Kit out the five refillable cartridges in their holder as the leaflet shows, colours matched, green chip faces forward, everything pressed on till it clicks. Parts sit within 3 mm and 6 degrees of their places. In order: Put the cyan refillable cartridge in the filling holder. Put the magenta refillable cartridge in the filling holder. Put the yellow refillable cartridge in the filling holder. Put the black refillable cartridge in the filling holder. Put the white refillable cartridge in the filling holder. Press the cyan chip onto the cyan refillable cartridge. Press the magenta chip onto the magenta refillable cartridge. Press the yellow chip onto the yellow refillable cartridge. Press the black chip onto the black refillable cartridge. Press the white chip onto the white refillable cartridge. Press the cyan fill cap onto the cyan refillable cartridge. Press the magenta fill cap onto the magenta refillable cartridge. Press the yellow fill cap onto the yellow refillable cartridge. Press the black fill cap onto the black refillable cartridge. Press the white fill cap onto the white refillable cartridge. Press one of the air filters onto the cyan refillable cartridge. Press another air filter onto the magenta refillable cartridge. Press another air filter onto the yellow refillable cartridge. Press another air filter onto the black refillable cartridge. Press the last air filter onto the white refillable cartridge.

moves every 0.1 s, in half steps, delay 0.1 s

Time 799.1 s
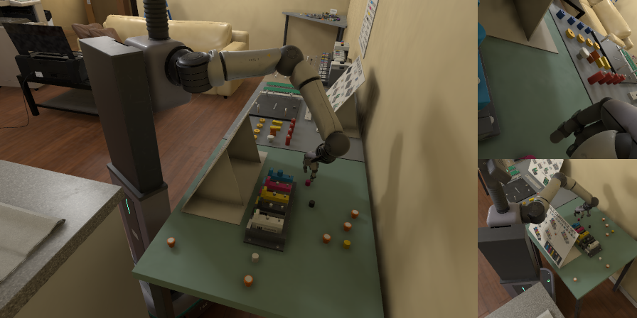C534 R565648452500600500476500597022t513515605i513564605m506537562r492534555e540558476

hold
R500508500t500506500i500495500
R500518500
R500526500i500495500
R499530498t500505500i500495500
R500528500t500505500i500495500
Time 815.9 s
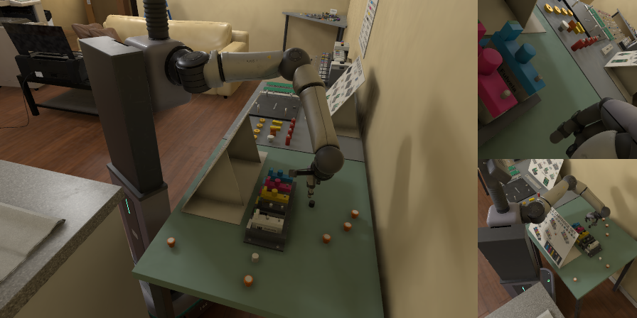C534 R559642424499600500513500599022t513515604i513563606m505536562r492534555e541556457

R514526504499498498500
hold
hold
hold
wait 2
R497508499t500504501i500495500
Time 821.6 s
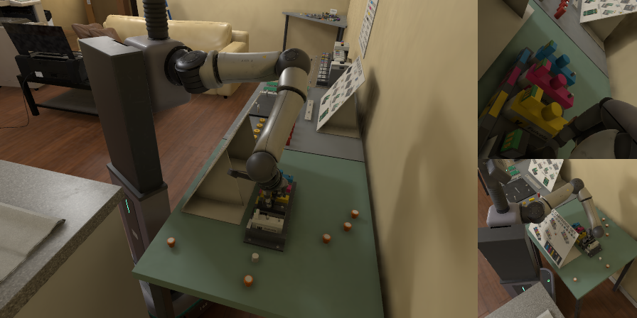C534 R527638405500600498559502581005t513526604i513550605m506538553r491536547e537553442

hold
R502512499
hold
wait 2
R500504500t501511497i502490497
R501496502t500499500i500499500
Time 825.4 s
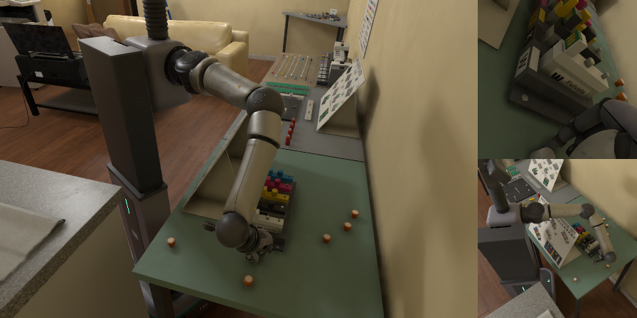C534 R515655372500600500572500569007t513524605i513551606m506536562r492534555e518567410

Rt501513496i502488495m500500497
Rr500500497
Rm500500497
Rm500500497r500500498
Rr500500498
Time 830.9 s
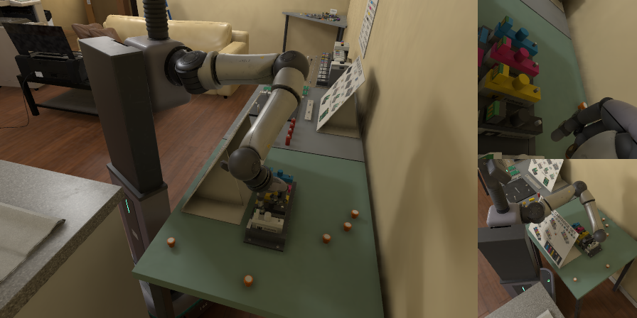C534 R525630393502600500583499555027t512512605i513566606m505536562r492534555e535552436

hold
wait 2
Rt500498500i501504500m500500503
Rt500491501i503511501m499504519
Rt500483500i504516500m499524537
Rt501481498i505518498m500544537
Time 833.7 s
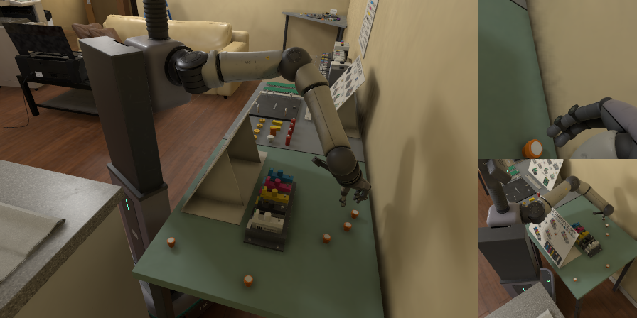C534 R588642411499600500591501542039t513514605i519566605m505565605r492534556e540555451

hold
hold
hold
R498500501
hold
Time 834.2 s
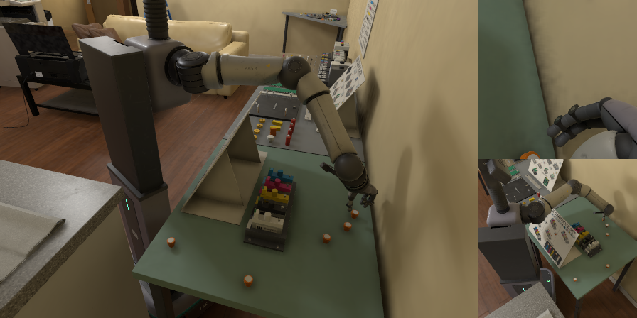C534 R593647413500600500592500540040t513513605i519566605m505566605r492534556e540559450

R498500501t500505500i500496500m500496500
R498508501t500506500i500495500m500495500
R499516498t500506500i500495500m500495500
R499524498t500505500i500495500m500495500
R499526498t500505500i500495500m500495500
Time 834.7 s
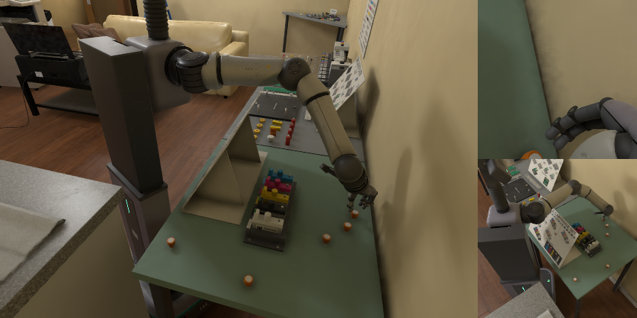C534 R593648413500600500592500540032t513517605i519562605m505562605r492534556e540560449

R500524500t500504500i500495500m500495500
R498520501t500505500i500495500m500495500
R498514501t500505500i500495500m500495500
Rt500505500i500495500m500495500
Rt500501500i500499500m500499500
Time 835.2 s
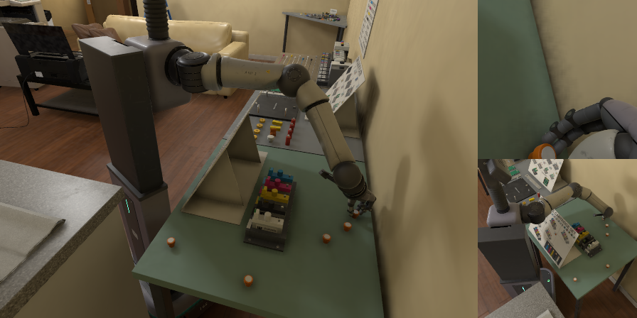C534 R594653412500600500592500540018t513524605i520554606m505554605r492534556e540564447

Rt501509497i500496498m500497498r500500499
Rt501516494i499493497m500493496r500500497
Rt502521493i499491497m499491496
hold
Rt502519493i498491497r500500498
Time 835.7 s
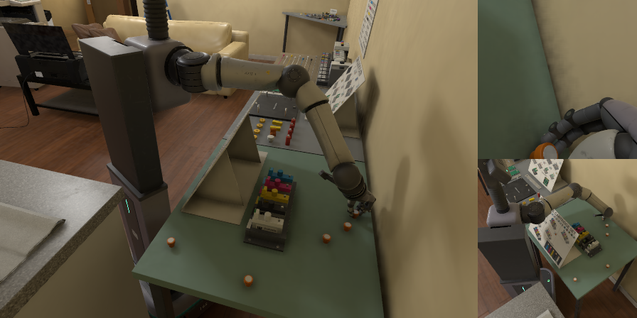C534 R594654412500600500592500540015t513526604i520553605m505553605r492534553e540564447

Rr500500498
Ri498490497r500500498
hold
Rr500500498
R497494504
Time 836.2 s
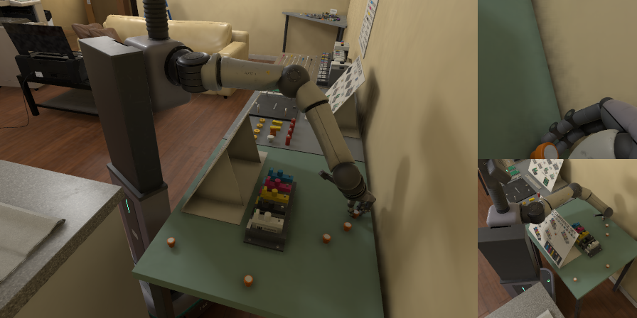C534 R594654412500600500592500540014t513526604i520553605m504553605r492534551e540564447

R490470508
R476444515500498500500t501518494r500501498
R443424534500494500500
R409420555501490502500
R383426569501488502500
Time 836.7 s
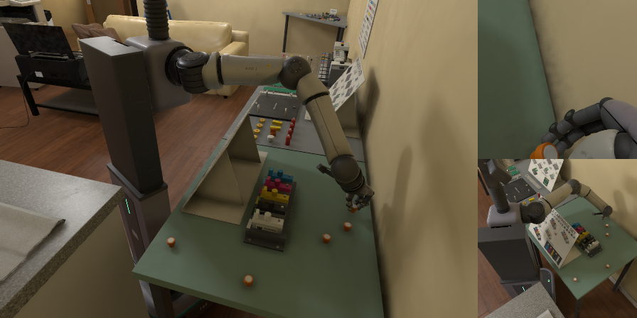C534 R590648414500600500591500541014t513526604i520553605m504553605r492535548e540557452

R369434577501488502500r500501499
R362438581501486502500
R360442582501486502500
R360448582501484502500
R367460578501486502500
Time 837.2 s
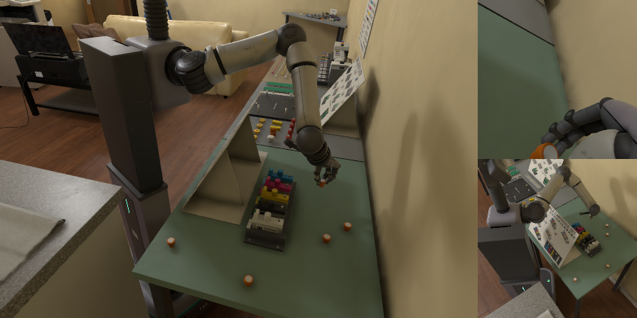C534 R566634429499600500587500549014t513526604i520553605m504553605r492536547e537540467

R393488564501488502500
R425516546
R457524526
hold
R491506505501498502500
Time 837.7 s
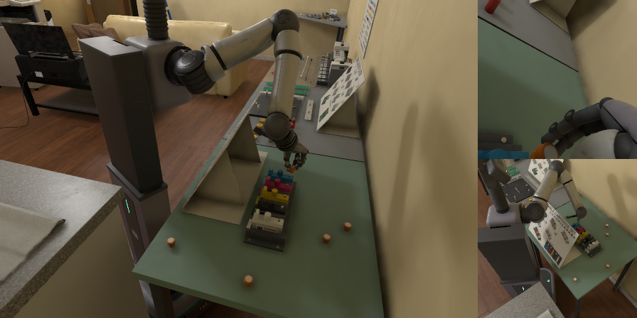C534 R546632440499600500584501555014t513526604i520553605m504553605r492536547e534534474

hold
hold
hold
R502504499
R502506499503500496500
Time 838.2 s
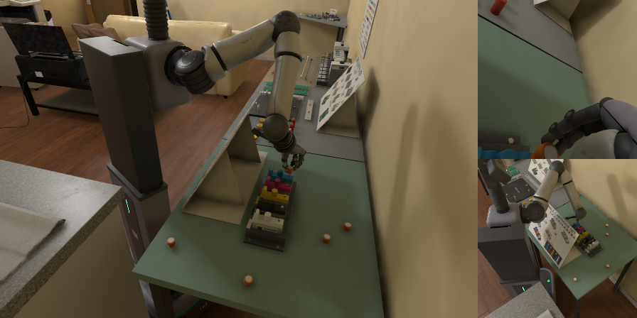C534 R545633441498600501583501556014t513526604i520553605m504553605r492536547e534535474

R502510499
R500510500
R500512500
R500512500
hold
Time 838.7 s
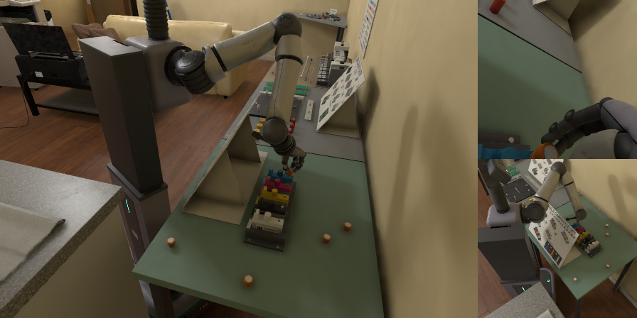C534 R546635441500600502583499556014t513526604i520553605m504553605r492536547e535536472

R498504501
hold
hold
hold
R498506501t502523491i498487495m500489495
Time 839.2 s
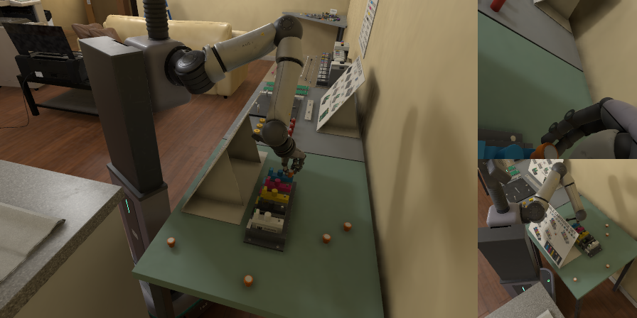C534 R546636440500600502583499556014t513526604i520553605m504553605r492536547e535537471

R500512500t502524490i498486495m500488495
R500518500t502525490i498485495m500487495
R500520500
hold
hold
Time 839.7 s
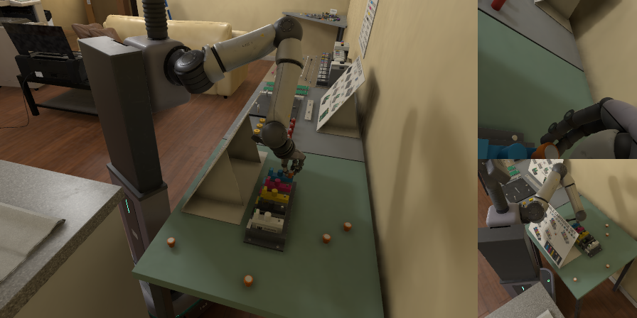C534 R546638440500600502583499556013t512526604i520552605m504552605r492536547e536538470

Rt503526489i498487495m500488495
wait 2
R501506502t501514496i498494498m500494498
R501498502t500499500i499500500m500499500
R501496502t500498500i500501500m500501500
R500496500t500498500i500503500m500503500
R500492500t500498500i500504500m500504500
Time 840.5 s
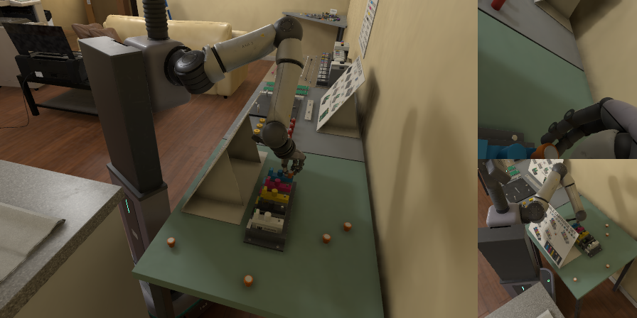C534 R546638440500600502583499556017t513524605i520553605m504553605r492536547e536538471

R500486500t500493500i500509500m500508500r500499502
R502466499500502500500t500489500i500511500m500511501r500499504
R509448491500504500500t500491500m501509500r500498505
R532452464500514500500m501505500r500499505
R559472433498524501500r500499505
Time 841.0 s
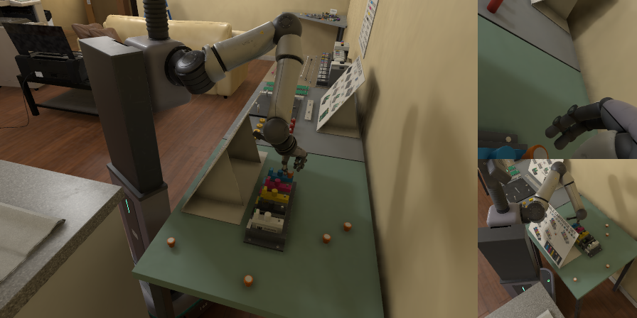C534 R547633440500600502584499555038t513514605i520565605m505564605r492534550e534535472

R586500407498534501500
R599522390498540501500r500500502
R607534384497544499500
R608540381497546499500
R609544383496546497500
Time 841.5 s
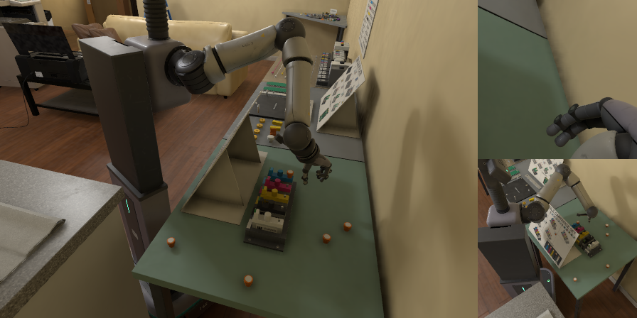C534 R563633422499600501593501536041t512512604i520566605m505566605r492533555e537539464

R604548386498544497500
R584558408498534497500
R559562433498526497500
R533548461
hold
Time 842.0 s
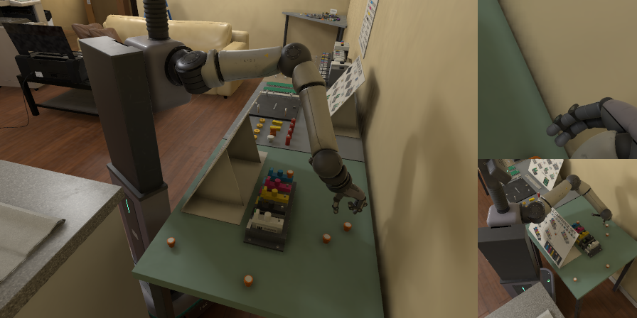C534 R582644402499600501600501510041t512512604i520566605m505566605r492534555e539552449

hold
hold
hold
hold
R498508501t500505500i500495500m500495500
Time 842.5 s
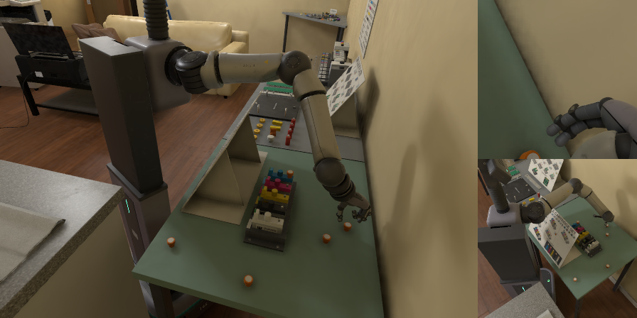C534 R584647399500600500600500506041t512512604i520566605m505566605r492534555e539555446

R500518500
R500526500t500505500i500495500
R500528500t500505500i500495500m500496500
R501524502t500504500i500495500m500496500
R498520501t500504500i500495500m500496500
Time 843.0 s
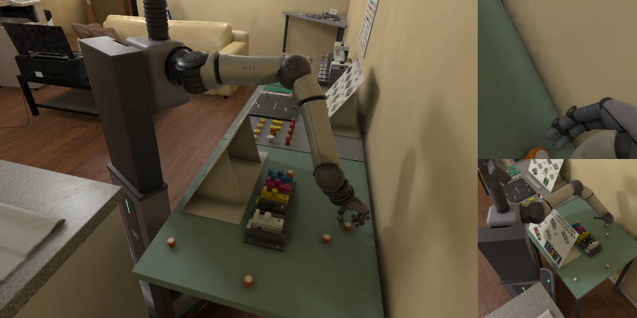C534 R584652399500600500600500507028t513518605i520559605m505560605r492534555e539557445

R498512501t500504500i500495500m500496500
Rt500505500i500495500m500496500
Rt500505500i500495500m500496500
Rt500505500i500495500m500495500
Rt500499500i499500500m500498500
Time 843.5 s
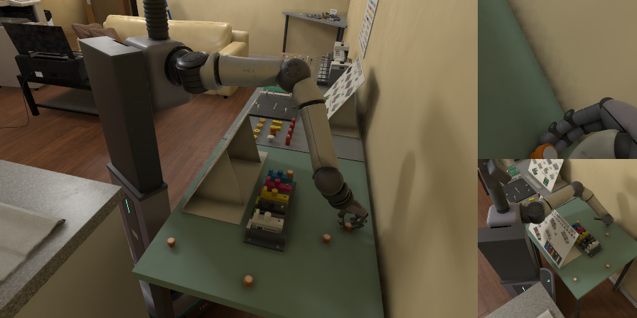C534 R584654399500600500600500506018t513523605i520553606m505554605r492534555e539559443

Rt501508498i499496499m500498499
R498500501t502516494i498493497m500495497r500500498
Rt502522492i498490496m499492496
Rt502520493r500500497
Ri498489496m500491496
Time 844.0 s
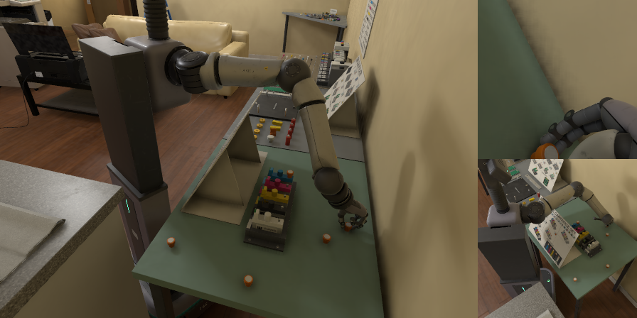C534 R584654399500600500600500506014t513526604i520552605m505553605r492534554e539559443

Rr500500498
Rr500500498
R497494504
R492470507499498503500i499490497r500500498
R481444515499494503500
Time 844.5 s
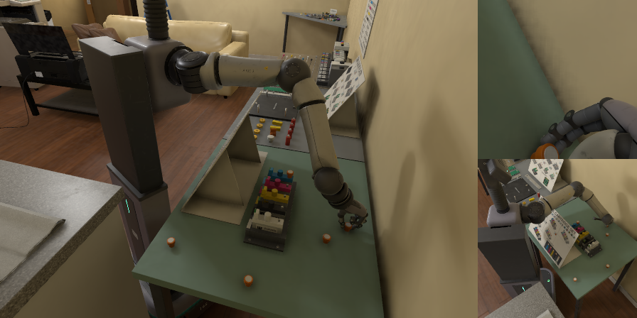C534 R584654399500600500600500506014t513525604i520552605m506553605r492534551e539559443

R453426535501484502500r500500498
R421422555501472502500
R398426572501464502500
R384434580501460502500r500501499
R378438586501458502500
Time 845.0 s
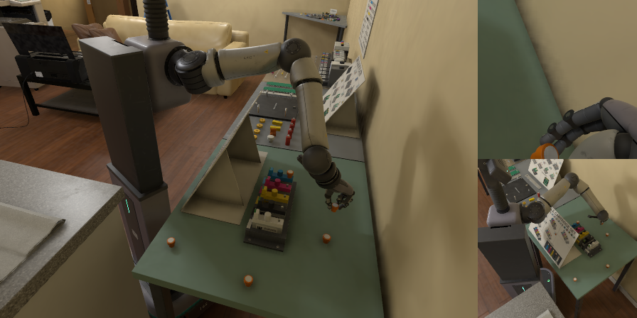C534 R574642406499600500598501519014t513525604i520551605m506553605r492534548e539548453

R377442587503456501500
R377450587503456501500
R384462583504458503500r500501499
R406490566504466503500
R437516547504476503500
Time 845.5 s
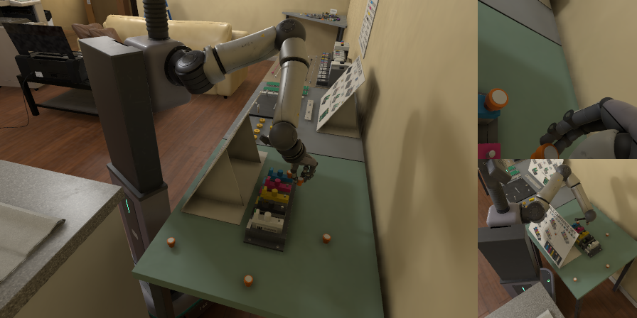C534 R548630424498600500587501549014t513525604i520551605m506553605r492535547e537538464

R464524527
R483516511501494502500
hold
hold
hold
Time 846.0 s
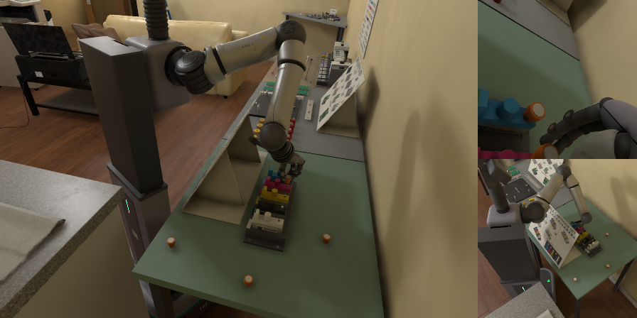C534 R542633428498600501583502555014t513525604i520551605m506553605r492536547e537539465

hold
R500504500501500497500
R502508499
R502510499503500496500
R500510500
R498512501
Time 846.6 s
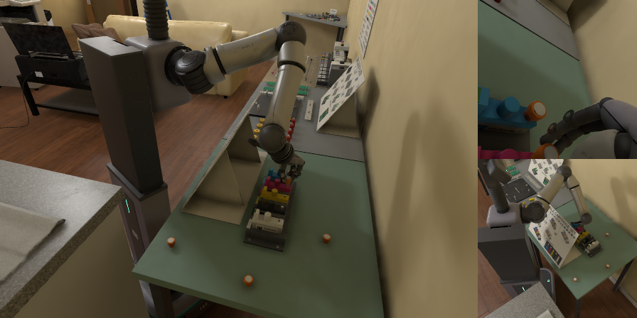C534 R542634428498600501583500555014t513525604i520551605m506553605r492536547e537540464

R498510501
R498508501
hold
hold
hold
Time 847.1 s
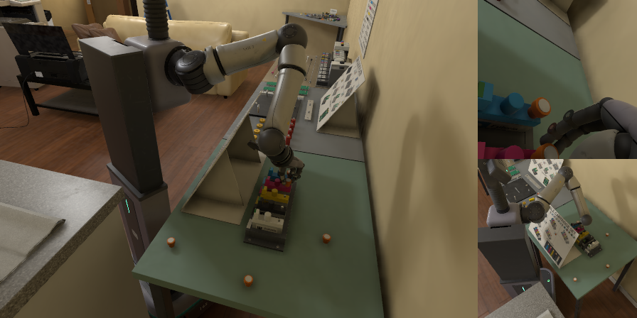C534 R542637428499600502583500555014t513525604i520551605m506553605r492536547e537541462

hold
R500506500t503524490i498487495m499489495r500501500
R500512500t503525490i497487495m499488495
R502518499
R502518499
R502518499
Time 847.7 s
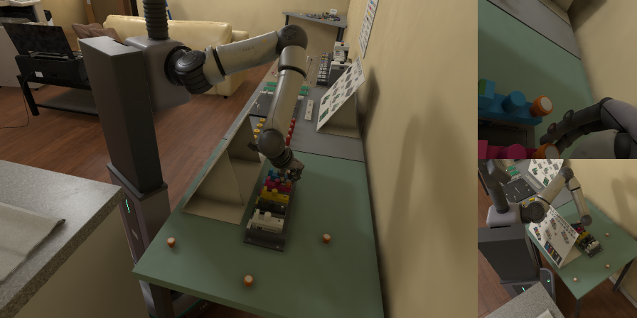C534 R542638428499600502583499555014t513526604i520551605m506553604r492536547e538542461

R502518499498500501500
hold
hold
hold
R502504499t501514496i499493498m500494498
R502496499t500501500i500500501m500499500
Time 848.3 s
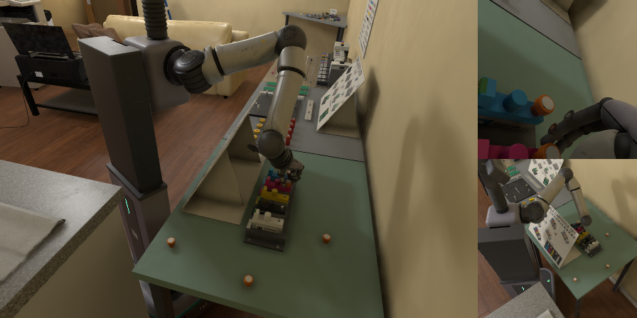C534 R542638428500600502583499555014t513525604i520551605m505552604r492536547e538542461

R502494499t500499500i500502500m500501500
R500494500t500498500i500503500m500503500
R498492501t500497500i500504500m500504500
R497486502t500493500i500509500m500508501r500499502
R498468501t500489500i500511500m500510501r500499504
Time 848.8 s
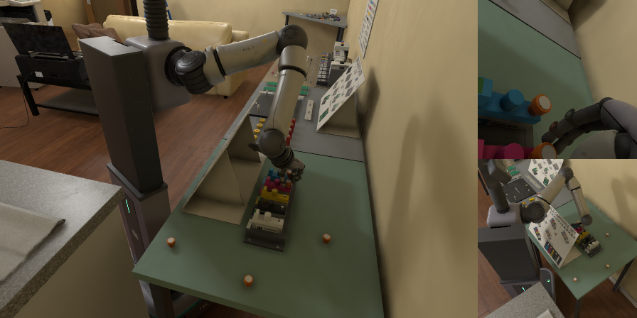C534 R542637428499600502583500555022t513521605i520555606m506556604r492536547e538541462

R503452494t500492500r500499504
R518454470500504500500m500505500r500499505
R535470439500508500500r500499504
R551498410499512498500i500501500r500499504
R561520391499514498500
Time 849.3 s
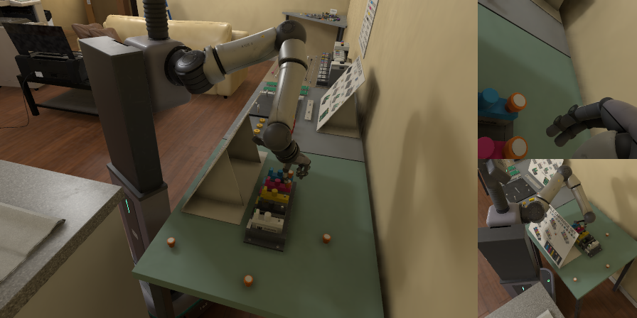C534 R545630424499600502584500554040t513513605i520565606m506566605r492535553e537539463

R567534381497516499500
R567540378497516499500
R568546380497516499500
R563552387496514497500
R551560410496512497500
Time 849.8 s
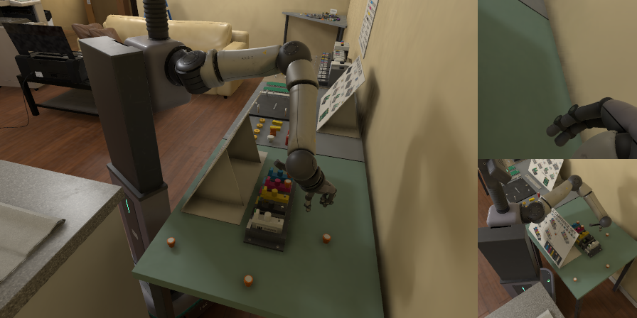C534 R559638399499600501590500545041t513512605i520566606m506566605r492534555e538549446

R535562439
R518544467
R508524486499504498500
Re494504485
hold
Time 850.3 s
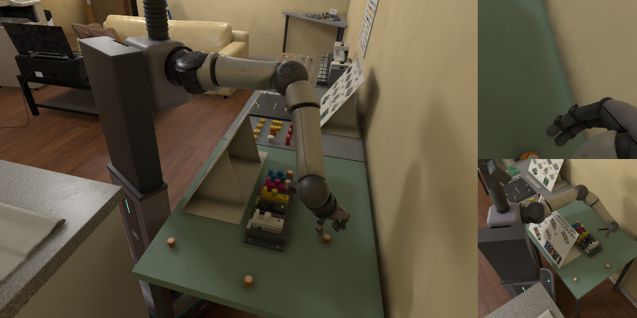C534 R565647388500600500592500540041t513512605i520566606m506566605r492534555e535558433

hold
hold
R498508501t500505500i500495500m500496500
R498516501i500494500m500495500
R500524500497498499500t500505500i500494500
